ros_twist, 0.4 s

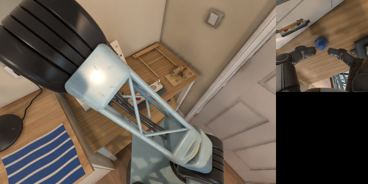R 409 423 849, 0 -5 -100, 13 -99 5, 28, tips 0 -27 158, 30 125 157, 0 25 160, -30 123 159. Base. Head 1 59. Camera 8 206 1646, 52 1 -85, 2 -100 0

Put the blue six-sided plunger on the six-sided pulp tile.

twist: {linear: {x: -0.001, y: 0.000, z: -0.044}, angular: {x: 0.00, y: 0.00, z: 0.00}}
gripper: {position: 0.028}
thumb: {thumb_x: 0.000, thumb_y: 0.000, thumb_z: 0.000}
index: {index_x: 0.000, index_y: 0.000, index_z: 0.000}
middle: {middle_x: 0.000, middle_y: 0.000, middle_z: 0.000}
ring: {ring_x: 0.000, ring_y: 0.000, ring_z: 0.000}
cmd_vel: {linear: {x: 0.000, y: 0.000}, angular: {z: 0.000}}
head: {pan: 0.00, tilt: 0.00}
